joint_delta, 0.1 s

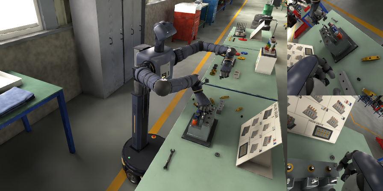R joints 102 31 -102 120 61 -90 108, 497 -91 1041, 0 0 -100, 95 -30 0, 25, tips 17 19 106, 16 74 108, 7 44 74, -10 40 66, -21 39 59. L joints 116 85 -108 103 126 -78 -61, 420 371 1088, 0 0 -100, -21 98 0, 11, tips 18 -29 106, 17 -66 108, 7 -44 74, -9 -41 66, -21 -39 59. Torso joints 730. Base. Camera 883 -1178 1823, -54 66 -53, 76 65 3

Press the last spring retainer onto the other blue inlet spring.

R506579482439489674250500t500500500i500500500m500500500r500500500l500500500 L501500501498501497500501t500500500i499500500m500500500r500500500l500500500 T498 B500500500
